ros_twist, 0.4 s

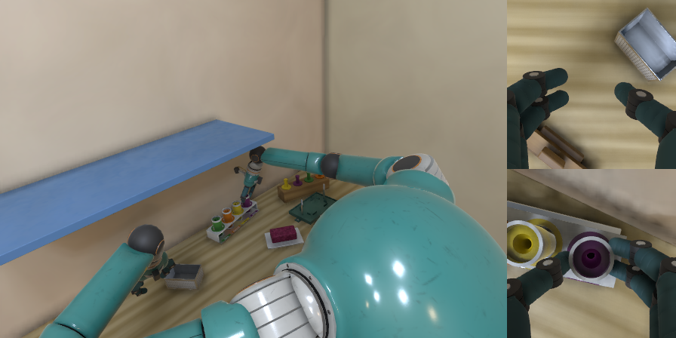R 717 -194 87, 36 15 -92, 48 -88 4, 30, tips 0 -25 145, 12 23 147, -12 21 146. L 489 309 163, 47 2 -88, -2 -100 -3, 43, tips 0 30 145, 12 -30 147, -12 -29 147. Base. Camera -146 385 745, 72 -53 -45, -64 -76 -12

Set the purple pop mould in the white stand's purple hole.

right_twist: {linear: {x: 0.000, y: 0.000, z: 0.007}, angular: {x: 0.00, y: 0.00, z: 0.00}}
right_gripper: {position: 0.038}
right_thumb: {thumb_x: 0.000, thumb_y: -0.047, thumb_z: 0.011}
right_index: {index_x: 0.000, index_y: 0.039, index_z: 0.009}
right_middle: {middle_x: 0.000, middle_y: 0.037, middle_z: 0.009}
left_twist: {linear: {x: 0.000, y: 0.000, z: 0.000}, angular: {x: 0.00, y: 0.00, z: 0.00}}
left_gripper: {position: 0.043}
left_thumb: {thumb_x: 0.000, thumb_y: 0.000, thumb_z: 0.000}
left_index: {index_x: 0.000, index_y: 0.000, index_z: 0.000}
left_middle: {middle_x: 0.000, middle_y: 0.000, middle_z: 0.000}
cmd_vel: {linear: {x: 0.000, y: 0.000}, angular: {z: 0.000}}
